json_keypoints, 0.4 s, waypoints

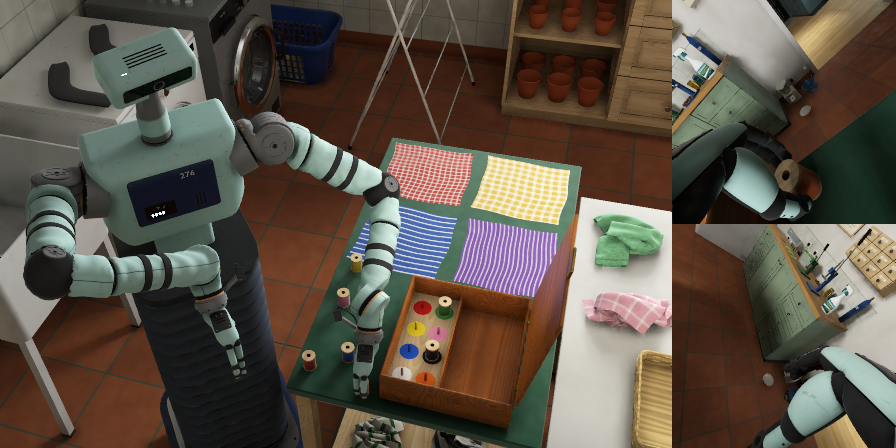R 404 4 270, 0 0 -100, 100 0 0, 81, tips 13 -10 103, 18 89 104, 3 90 105. L 431 274 37, -1 0 -100, -86 50 1, 40, tips 13 -13 105, 18 -65 105, 3 -66 105. Base. Camera 1386 -110 1550, -68 25 -69, 39 92 -5
{"right": {"points": [404.4, 4.7, 390.2, 353.9, 4.4, 270.3, 454.5, 4.5, 270.1], "thumb": [12.6, -10.4, 103.3], "index": [17.8, 89.0, 104.3], "middle": [3.4, 89.6, 105.3]}, "left": {"points": [431.8, 274.2, 157.5, 405.1, 289.5, 37.7, 456.9, 259.3, 37.3], "thumb": [13.0, -12.9, 104.8], "index": [17.8, -65.2, 105.2], "middle": [3.1, -65.6, 105.2]}, "base": [0.0, 0.0, 0.000]}

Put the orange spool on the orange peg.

{"left": {"points": [431.8, 274.3, 157.5, 411.4, 285.9, 37.7, 450.7, 263.0, 37.4], "thumb": [13.1, -20.8, 104.8], "index": [17.8, -57.7, 105.2], "middle": [3.1, -57.6, 105.2]}}
